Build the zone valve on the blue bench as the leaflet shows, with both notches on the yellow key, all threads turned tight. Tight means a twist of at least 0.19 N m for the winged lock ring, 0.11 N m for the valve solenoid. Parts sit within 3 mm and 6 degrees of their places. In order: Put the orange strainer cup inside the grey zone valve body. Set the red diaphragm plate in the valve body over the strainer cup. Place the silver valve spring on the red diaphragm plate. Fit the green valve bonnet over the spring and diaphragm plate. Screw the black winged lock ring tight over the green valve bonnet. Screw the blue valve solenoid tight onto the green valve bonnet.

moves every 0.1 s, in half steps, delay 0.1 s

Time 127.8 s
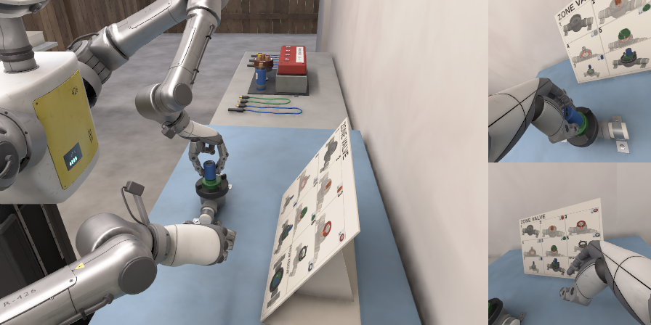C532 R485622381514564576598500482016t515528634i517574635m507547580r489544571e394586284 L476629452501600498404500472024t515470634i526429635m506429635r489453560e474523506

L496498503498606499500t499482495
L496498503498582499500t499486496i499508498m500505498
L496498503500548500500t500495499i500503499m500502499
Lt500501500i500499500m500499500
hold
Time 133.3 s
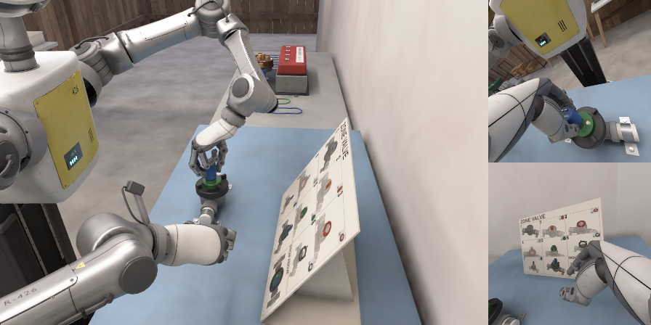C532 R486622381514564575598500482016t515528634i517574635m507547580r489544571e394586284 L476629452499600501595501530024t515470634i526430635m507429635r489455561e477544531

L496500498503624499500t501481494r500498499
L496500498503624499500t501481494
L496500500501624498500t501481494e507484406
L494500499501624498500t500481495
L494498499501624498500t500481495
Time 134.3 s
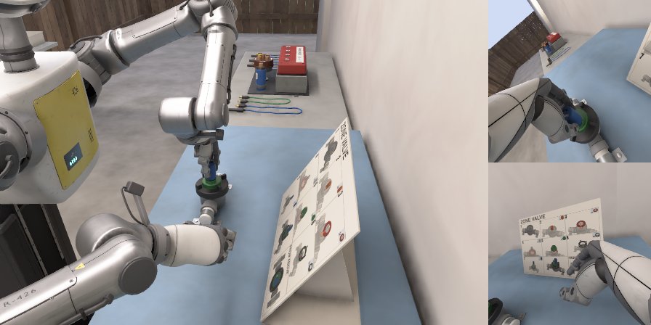C532 R485622381514564575598500482016t515528634i517574635m507547580r489544571e394586284 L476629452502600499470500405024t515469633i526429635m507429635r489453560e480534495

L495500504500624500500t500482495
L495500504500624500500t500482495
L495500504500624500500t500482495e476470583
L497500505500624500500t500482495
L495500504500620500500t500482495e464478617
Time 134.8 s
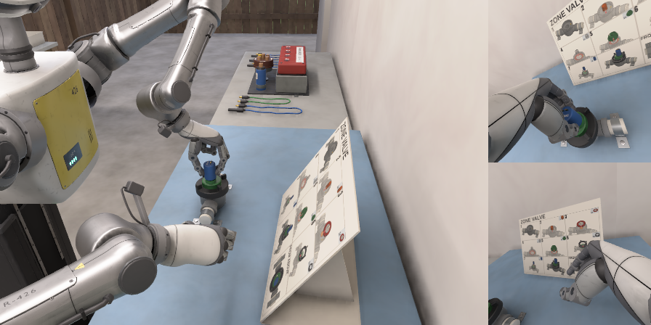C532 R485622381514564575598500482016t515528634i517574635m507547580r489544571e394586284 L476629452501600498404500472024t515470634i526430635m507429635r489453560e475524507

L495500504498604499500t500482495
L495498504498582499500t499486496i499508498m499507498
L496498503498548499500t500495499i500503499m500503499
L496498503498520499500t500501500i500499500m501500500
Lm501499500
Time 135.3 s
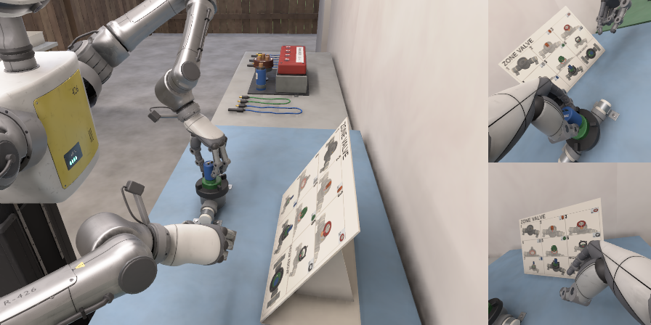C532 R485622381514564575598500482016t515528634i517574635m507547580r489544571e394586284 L476629452500600498414501550026t515471634i526429635m507429635r489453560e467521529

L496500503499500502500i500499500m500499500
Lt500501500i500499500
Lt500503500i500497500m500497500
Lt499505500i499494500m500495500r500501503
Lt499503500i500495500m500495499r500503507
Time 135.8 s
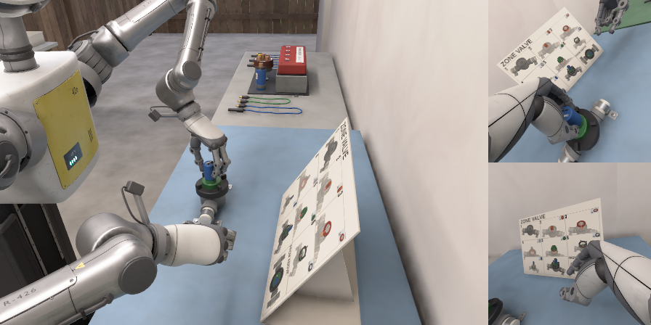C532 R485622381514564575598500482016t515528634i517574635m507547580r489544571e394586284 L475629452499600498414500551032t515473634i526426635m507425635r489453560e467521530

Li500498500m499498500r500503507
L499498502t500501500r500502507
hold
Lr500500503
hold
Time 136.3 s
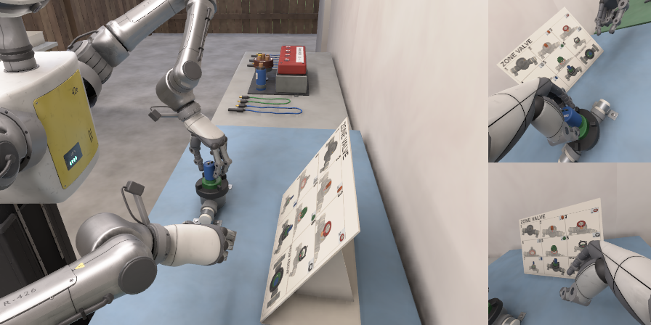C532 R485622381514564575598500482016t515528634i517574635m507547580r489544571e394586284 L475629452499600498414500551038t514476634i526423635m506422635r489457571e467521530

hold
L497500501500472500500e513504471
L497500501500438500500
L496500498500408500500e539516405
L498498499501390498500
L496498498501380498500e537524381
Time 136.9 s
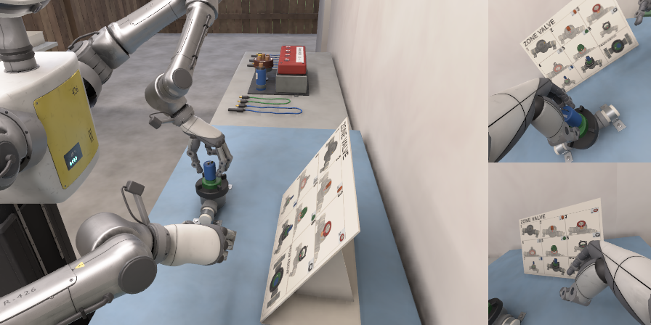C532 R485622381514564575598500482016t515528634i517574635m507547580r489544571e394586284 L475629452499600497401499516038t514476634i526423635m506422635r489456571e471523520

L496498500501376498500
L497500501502376501500
L497500501502376501500e521540443
L498500499502376501500
L498500499500378500500
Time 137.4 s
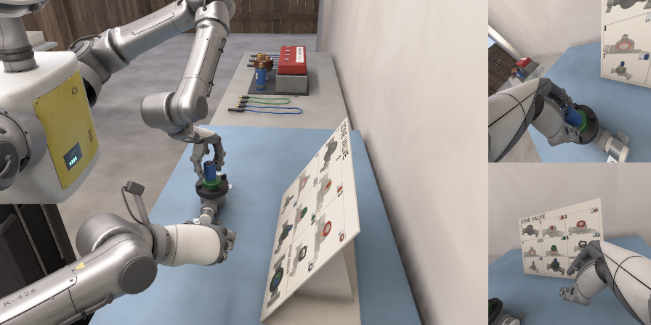C532 R485622381514564575598500482016t515528634i517574635m507547580r489544571e394586284 L475629452502600499449500414038t514476634i526423635m506422635r489456571e479530498

L500500500500378500500e515540501
L501500503500378500500
L501498503500376500500
L501498503499376502500
L501500503499378502500e505530566
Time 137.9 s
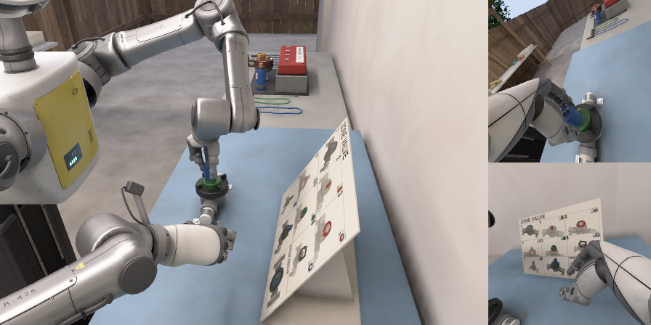C532 R485622381514564575598500482016t515528634i517574635m507547580r489544571e394586284 L476629451503600501543500410038t514476634i526423635m506422635r489456571e482540499

L501500503498378499500
L501498503498376499500
L500498504497376501500
L499498506497376501500e473506606
L499498506497376501500
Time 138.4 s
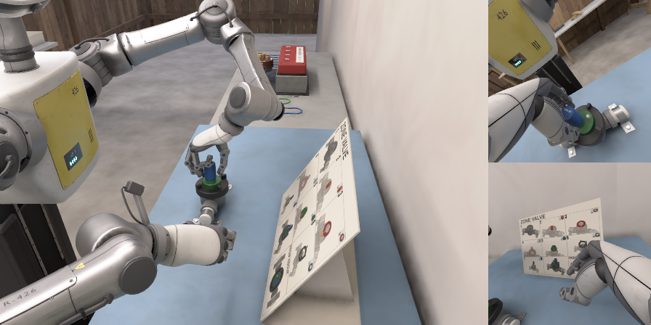C532 R485622381514564575598500482016t515528634i517574635m507547580r489544571e394586284 L476629452500600503600500507038t514476634i526423635m506422635r489456571e481546520

L498498504498376499500
L498498504498380499500t500499500i500502500m500502500
L498498504496396500500t501496501i500505500m500505500
L498496504496418500500t501493501i500505500
L499496502496452498500t501496500i500505500m500505500
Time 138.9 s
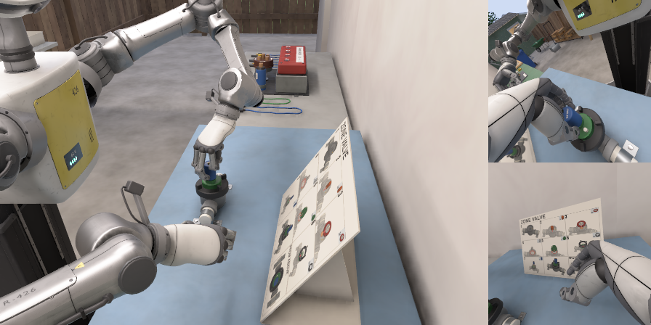C532 R485622381514564575598500482016t515528634i517574635m507547580r489544571e394586284 L476629452498600502548500588032t515474634i526426635m506425635r489456571e470542544

L499498502498482499500t501495500i500505500m500505500
Lt500495498i499502499m500502499
Lt501487497i499505499m500504498r500500497
Lt502480494i499508498m500507497
Lt502481494i499509497m500508497r500500497
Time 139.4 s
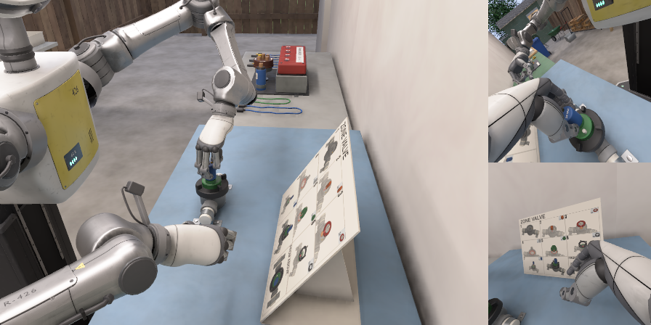C532 R486622381514564575598500482016t515528634i517574635m507547580r489544571e394586284 L476629452498600501535500594025t515470634i526428636m506429635r489456569e467540547

L497498501500506500500t501481495i498511497m500509497r500500497
L497498501500530500500t501481495r500500497
L497498501500558500500t501481495r500500497e529520468
L498500499500588500500t501481494i499511497r500499497
L498500499501610498500t501481494r500499497
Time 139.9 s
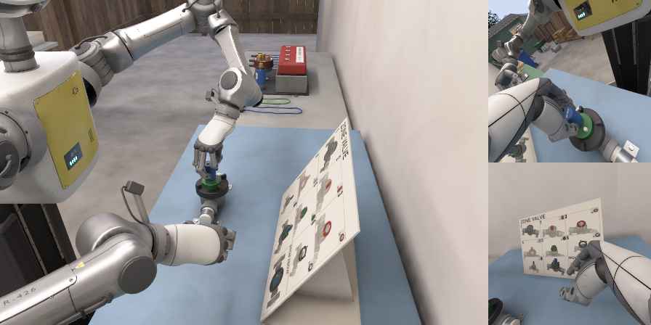C532 R485622381514564575598500482016t515528634i517574635m507547580r489544571e394586284 L476629452498600501560500580024t515469634i525429635m506429635r489456565e470542544

L496500498501622498500t501481494r500499497
L496500498500624500500t501481494
L496500500502624501500t501481494r500499498e536502387
L496500500503622499500t501480494
L495500502504622497500t501480494i498510497r500498499
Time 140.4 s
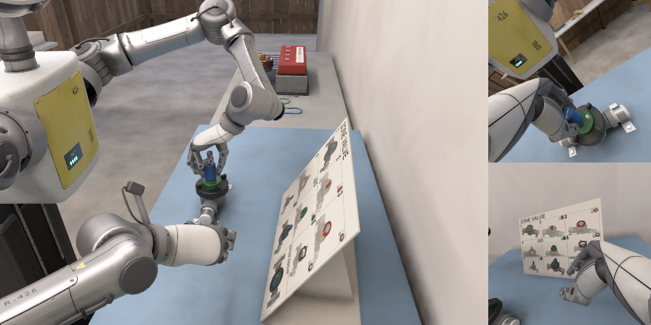C532 R486622381514564575598500482016t515528634i517574635m507547580r489544571e394586284 L476629452500600501599500486024t515469634i526429635m507430635r489455561e481546521

L495500502501624498500t501480494e507480406
L495500502501624498500t501480494
L495500502501622498500t501480494
L495500502502622496500t501480494
L496500503501622498500t501480494e488462459
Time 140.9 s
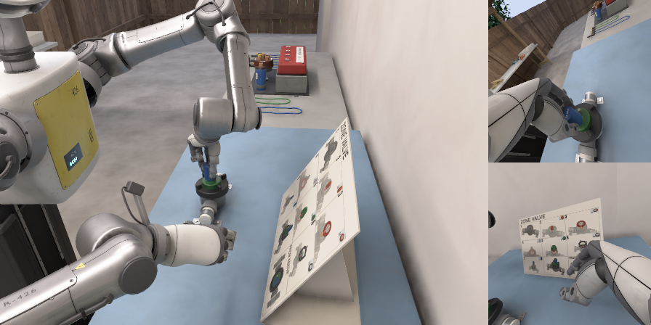C532 R485622381514564575598500482016t515528634i517574635m507547580r489544571e394586284 L476629452501600500534499406024t515469634i526429635m507430635r489453560e483541501

L496500503501624498500t501480494
L495500504501624498500t501481494
L495500504501624498500t501481494
L496500503501624498500t501481494e484462534
L496500503498622499500t501481494
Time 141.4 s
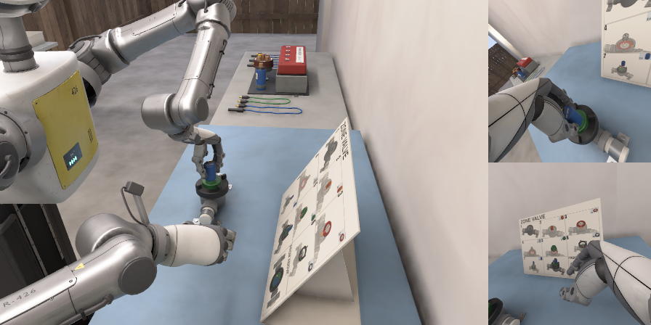C532 R485622381514564575598500482016t515528634i517574635m507547580r489544571e394586284 L475630452502600499432500426024t515469634i526429635m507429635r489453560e479532498

L497500505498624499500t501481494e475466584
L498500504500624500500t501481494
L496500503500620500500t501481494
L496500503498604499500t501481494e461484611
L497500505497582501500t500486496i499508498m500506498
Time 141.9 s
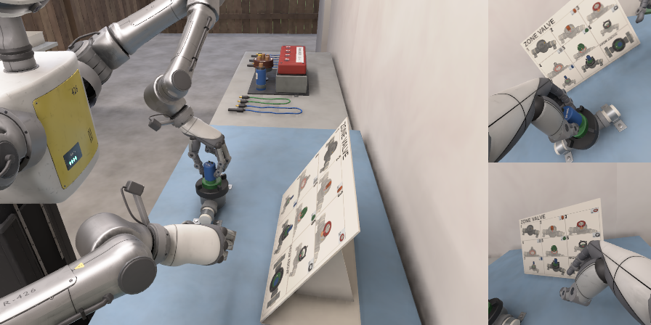C532 R485622381514564575598500482016t515528634i517574635m507547580r489544571e394586284 L476630452500600499403500524024t515469634i526429635m506429635r489453560e473524519

L496498503497548501500t500495499i500503499m500502499
Lt500501500i499500500m500499500
Li500499500
Lt500501500
L496500503500500500500i500499500m500499500
Lt500503500i500497500m500497500
Lt499505500i500495500m500494500r500502503
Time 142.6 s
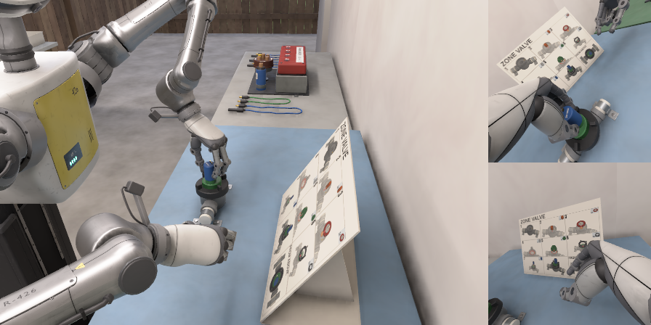C532 R485622381514564575598500482016t515528634i517574635m507547580r489544571e394586284 L476630452499600498414500551028t515471634i526427636m506427635r489453560e467522531

L497498501m500494500r500503507
Li500498500m500498500r500503507
Lr500501506
Lr500500504
Lr500500503
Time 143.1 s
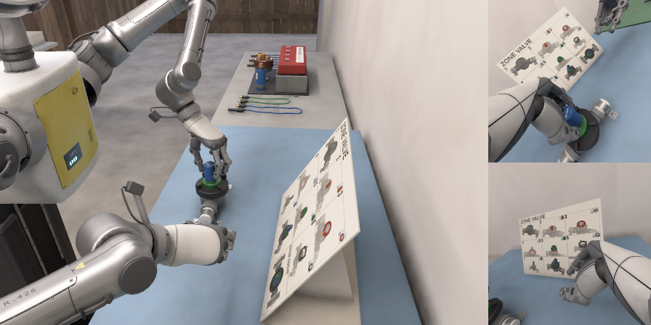C532 R485622381514564575598500482016t515528634i517574635m507547580r489544571e394586284 L475630452499600498414500551038t514476634i526422636m506422635r489456567e467522530

hold
hold
L497500501500472500500r500500501
L497500501500438500500e530514444
L497500501500408500500
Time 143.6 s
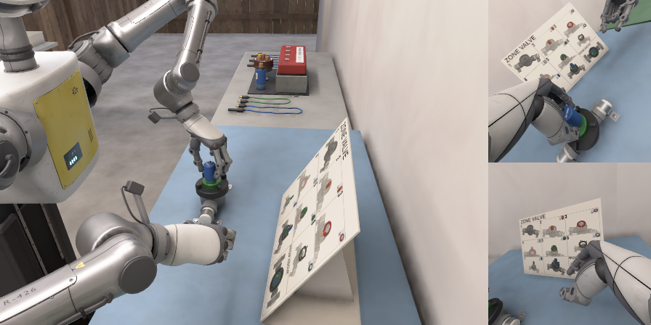C532 R485622381514564575598500482016t515528634i517574635m507547580r489544571e394586284 L475630452499600498411500545038t514476634i526422636m506422635r489456571e468522529

L498500499500388500500e542520384
L496500500500378500500
L496498500501376498500
L497498501503376499500e524536417
L497500501502376501500
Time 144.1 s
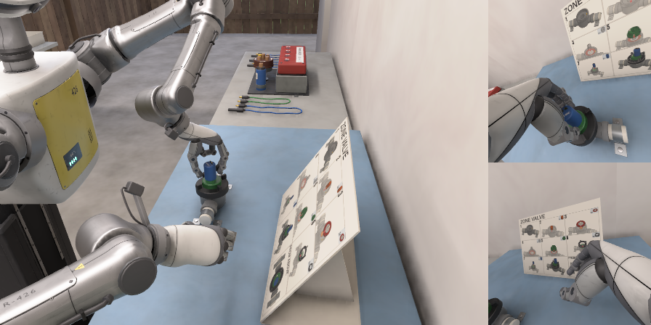C532 R485622380514564575598500482016t515528634i517574635m507547580r489544571e394586284 L475629452502600497417500444038t514476634i526422636m506422635r489456571e477529505

L497500501502378501500
L499500502502378501500
L500500500500378500500e514540499
L500500500500376500500
L501500503500376500500
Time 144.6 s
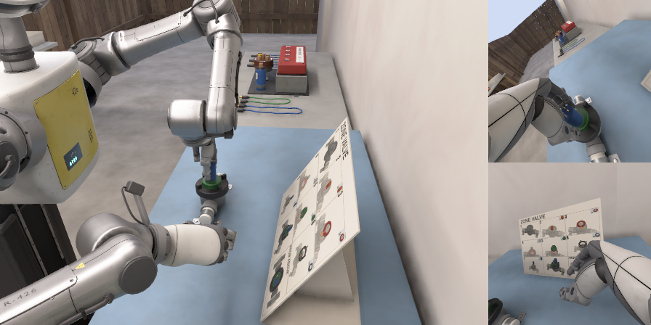C532 R486622381514564575598500482016t515528634i517574635m507547580r489544571e394586284 L475629451503600500511500401038t514476634i526422636m506422635r489456571e482539497

L500500504499378502500
L501500503497378501500e503530565
L501498503498378499500
L500498504500376500500
L500500504497376501500
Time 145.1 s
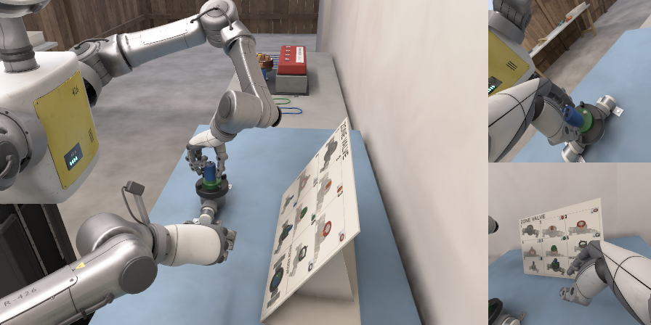C532 R485622381514564575598500482016t515528634i517574635m507547580r489544571e394586284 L476629451501600503593500464038t514476634i526422636m506422635r489456571e483546510

L500500504497376501500e473506606
L499500506497376501500
L499498506498376499500
L497498505498380499500t500499500i500502500m500501500
L498498504496396500500t501495500i500506500m500504500
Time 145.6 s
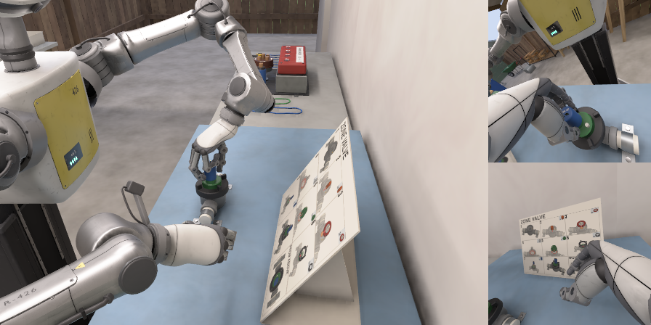C532 R485622381514564575598500482016t515528634i517574635m507547580r489544571e394586284 L476630452499600503575499566038t514476634i526422636m506422635r489456571e476546536

L498498504496418500500m500504500
L498496504496452498500t501496500i500506500m500505500
Lt501496500i500505500m500505500
Li500501500m500505500
Lt500494499i499503499m500502499r500500499
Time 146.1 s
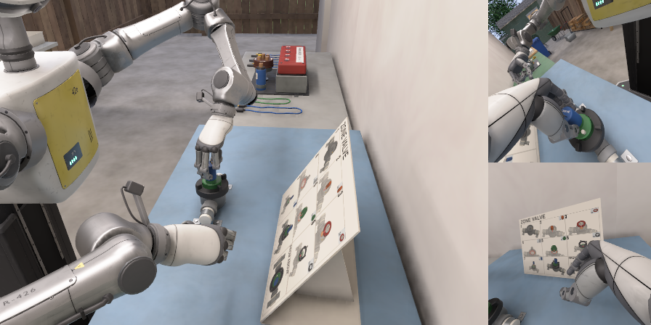C532 R485622381514564575598500482016t515528634i517574635m507547580r489544571e394586284 L476629452498600501535500594027t515472634i526429636m506428635r489456571e467541548

Lt501486497i498507498m500504498r500500497
Lt501483495i498509497m500506497
Lt501484495r500500497
Lt501483495i499511497m500509497r500500497
L497498501500504500500t501482495r500500497
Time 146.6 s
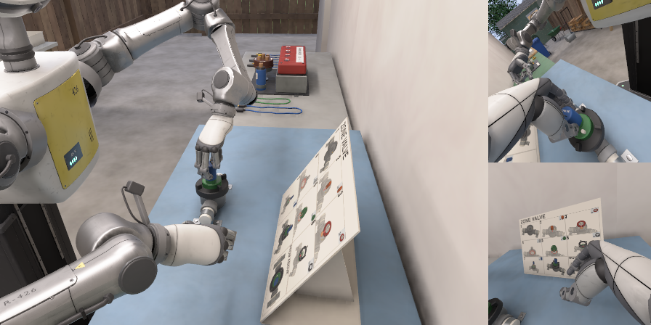C532 R485622381514564575598500482016t515528634i517574635m507547580r489544571e394586284 L476630452498600500535500594025t515470634i525429635m506429635r489456568e467542548

L497498501500528500500t501482495r500500497
L499500502500558500500t501481495r500499497
L500500500502590501500t501481494m500509497r500499497e545530442
L498500499502612501500t501480494r500499497
L497500496500622500500t501480494i498511497
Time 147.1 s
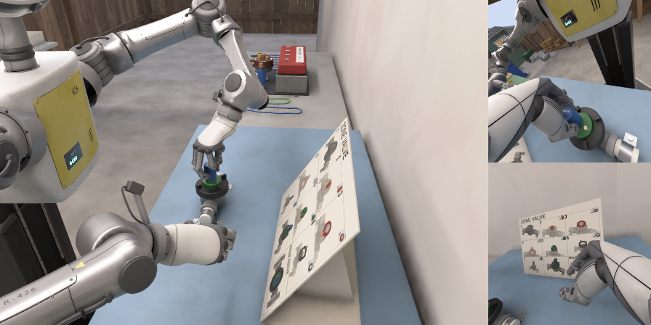C532 R485622381514564575598500482016t515528634i517574635m507547580r489544571e394586284 L476630452498600501574500567024t515470634i526430635m507429635r489455563e472546542

L496500498501622498500t501480494r500499498e544508388
L496500500501622498500t501480494
L496500500503624499500t501480494r500499499
L496500498503624499500t501480494i498510497
L496500500503624499500t501480494e509478403
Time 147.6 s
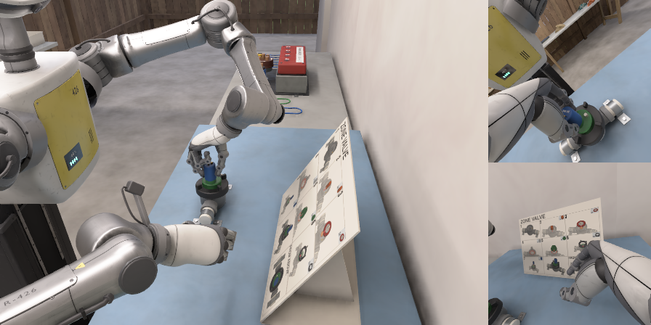C532 R486622381514564575598500482016t515528634i517574635m507547580r489544571e394586284 L476630452500600501594500465024t515470634i526430635m507429635r489454560e482548517

L494498499501624498500t501480494
L493500501501622498500t501480494
L493500501501624498500t501480494
L493498501501624498500t501480494e488460459
L492500502501624498500t501480494
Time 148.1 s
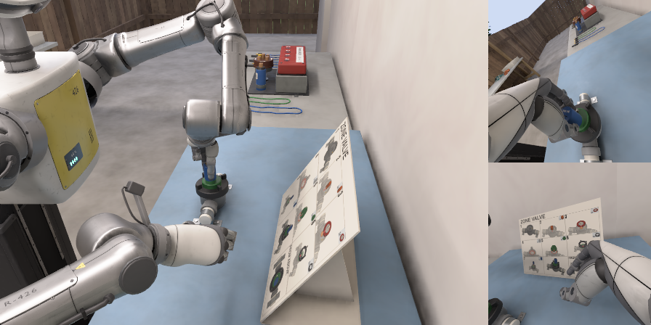C532 R486622381514564575598500482016t515528634i517574635m507547580r489544571e394586284 L476630452501600500524500403024t515470634i526430635m507429635r489454560e483542499

L494500503501622498500t501480494
L494498503498622499500t501480494e484460517
L495498504498624499500t501480494
L495500504500624500500t501481494
L495500504500624500500t501480494e476468583
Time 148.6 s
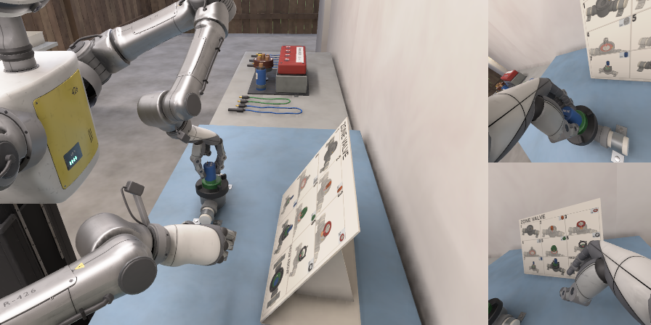C532 R485622381514564575598500482016t515528634i517574635m507547580r489544571e394586284 L476630452501600498425500434024t515470634i526430635m507429635r489454560e479531501

L495500504498624499500t501480494
L495498504498620499500t501481494e460476621
L495498504498604499500t501481494
L495498504498584499500t501481495i499512497
L495498502497550501500t501481494i499514496m500507497
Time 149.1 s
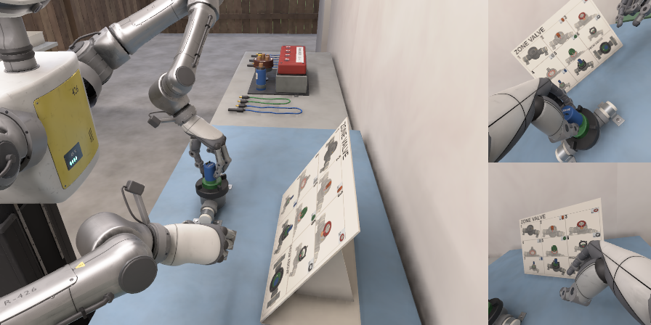C532 R485622381514564575598500482016t515528634i517574635m507547580r489544571e394586284 L476630453500600499407501537023t515469634i525428636m506431635r489454560e471525525

Lt500482495
Lt500482495m500505498
Lt500482495
Lt500487496i498511497m501503498
Lt500495499i499504499m500501499
L493498496t500501500i500499500m500499500
hold
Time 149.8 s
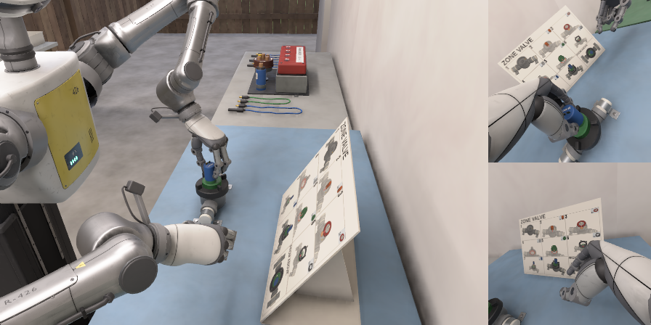C532 R486622381514564575598500482016t515528634i517574635m507547580r489544571e394586284 L476630453500600498413501550024t515469634i526427636m506431634r489454560e468524532

Lt500501500
Li500499500m500499500
Lt500502500i500497500m500498500
Lt499506500i500495500m501493500r500501503
Lm501493500r500502506
Lt499503500i500499499m501494500r500503507
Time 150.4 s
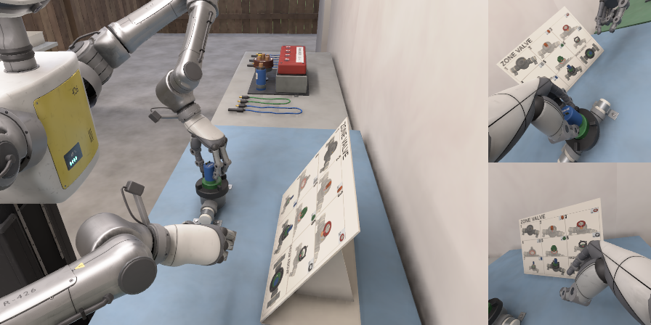C532 R485622381514564575598500482016t515528634i517574635m507547580r489544571e394586284 L476630452499600498414501551030t515472634i526424636m505428635r489454560e468524532

Lm501498500r500501506
Lm500501500r500500505
L498496504i499500500
L498480504r500500502e488480498
L498460504
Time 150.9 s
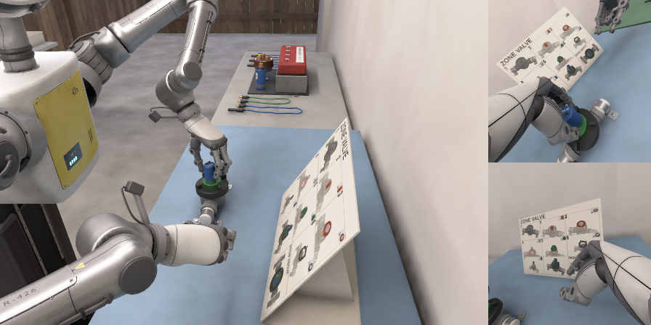C532 R485622381514564575598500482016t515528634i517574635m507547580r489544571e394586284 L475630452499600498414500551038t514476634i526422635m507422635r489456570e468524532

L499432506
L498412517498498499500t500502500i500498500m500497500
L496414554491490504500t499505500i500495500m500494500
L493432594481482510500t499509500i500492500m500491500e379496644
L491454627469476515500t498510500i500490500m500490501e352542679
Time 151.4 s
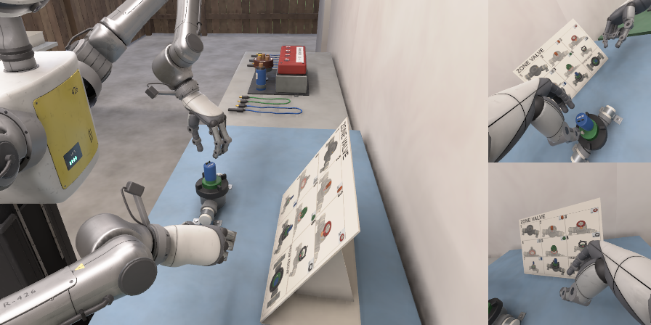C532 R485622380514564576598500482016t515528634i517574635m507547580r489544571e394586284 L475613456499600496412501548042t514478634i525420635m506420635r489456571e453512542

L492470641462474516500t498511500i500489500m500489501
L498490644454470518500t498511500i500489500m500489500
L505506643448460517500t499509500i500491500m500492500
L501496641448432508500i500495500
L491478636455408503500
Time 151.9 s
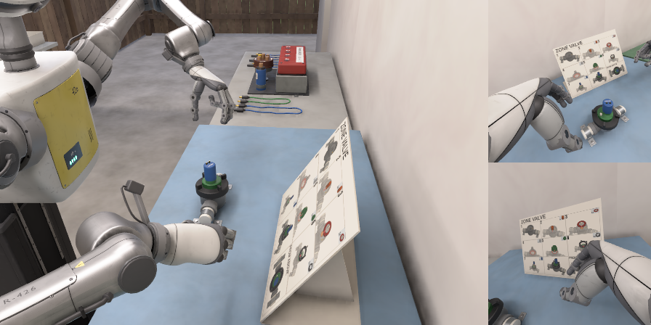C532 R485622381514564575598500482016t515528634i517574635m507547580r489544571e394586284 L475606489491591459403501524075t511495634i525403635m507403635r489456571e409535585

L482476618462412498500
L486488602469428495500
L492500575479452493500
L499504549488472496500
L498504524495488497500
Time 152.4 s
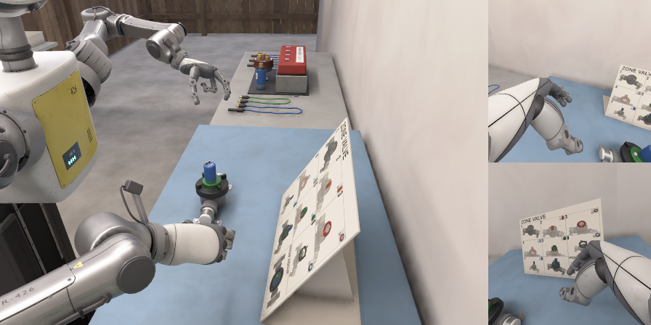C532 R485621381514564575598500482016t515528634i517574635m507547580r489544571e394586284 L474602515526573437408500462079t511497634i525401635m507402636r489456571e366560589

hold
hold
L498498499502500501500
hold
hold
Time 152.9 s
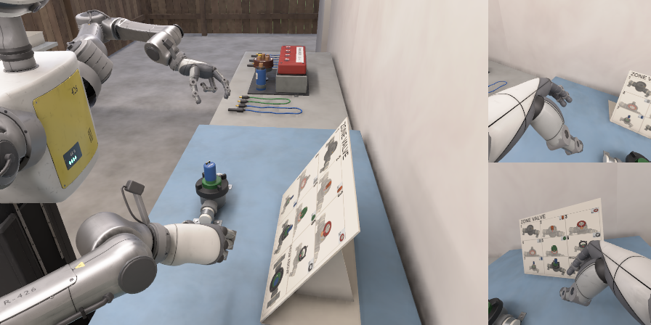C532 R485622381514564575598500482016t515528634i517574635m507547580r489544571e394586284 L474603520533570437411500454079t511497634i525401635m507402636r489456571e363562588

hold
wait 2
L496498498
hold
L498498499
hold
